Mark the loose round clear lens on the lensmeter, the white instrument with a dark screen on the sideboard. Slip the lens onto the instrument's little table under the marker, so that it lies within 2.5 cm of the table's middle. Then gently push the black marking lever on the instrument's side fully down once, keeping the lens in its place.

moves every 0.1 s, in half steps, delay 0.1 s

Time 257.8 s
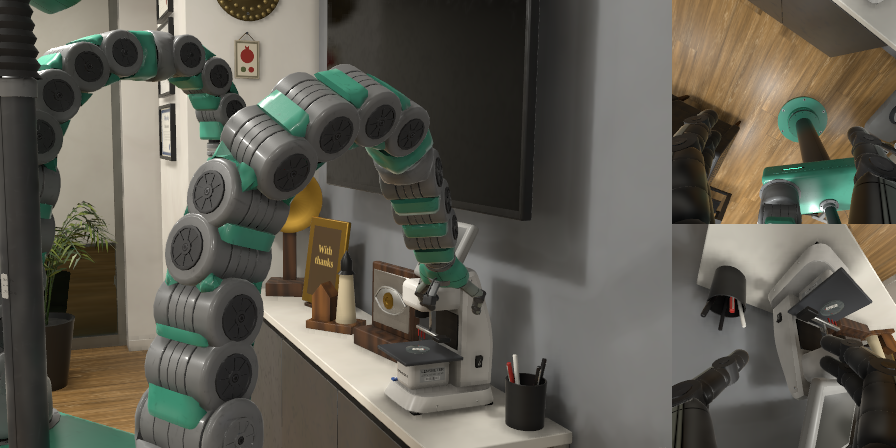C507 R559581609529571564412494547076t500453645i512546646m488546646e519492517 L442549628500600500575500433126t500575645i512426647m488426647e401466582

hold
hold
hold
hold
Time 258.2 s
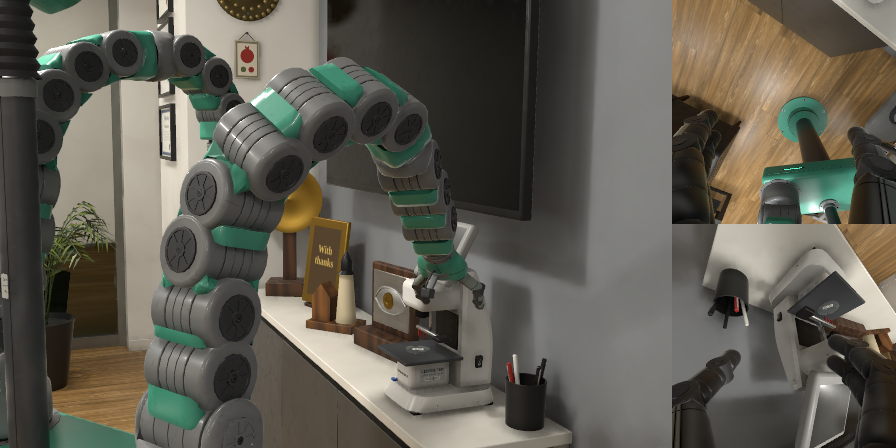C507 R558579607528572564412494546089t500446645i512552647m488553647e519492515 L442549628500600500575500433126t500575645i512426647m488426647e401466582

hold
hold
hold
hold
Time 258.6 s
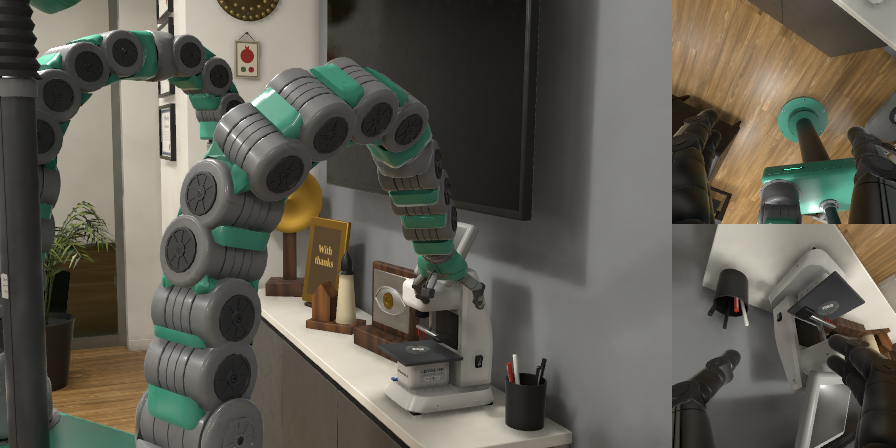C507 R558579607528572564412493546089t500446645i512552647m488553647e519492515 L442549628500600500575500433126t500575645i512426647m488426647e401466582

hold
hold
hold
